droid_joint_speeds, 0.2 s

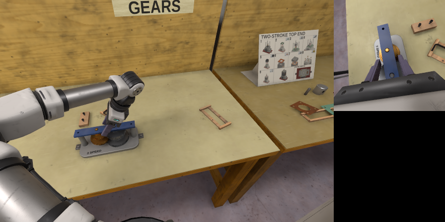R joints -44 109 98 113 95 105 -146, 709 35 92, 10 57 -82, 99 -17 1, 48. Torso joints 599. Base. Camera 246 -32 556, 67 -28 -68, -39 -92 0

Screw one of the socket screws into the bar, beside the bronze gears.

[-0.07, 0.07, -0.15, -0.05, -0.12, 0.03, 0.02, 0.56, 0.000, 0.000, 0.000, 0.00]
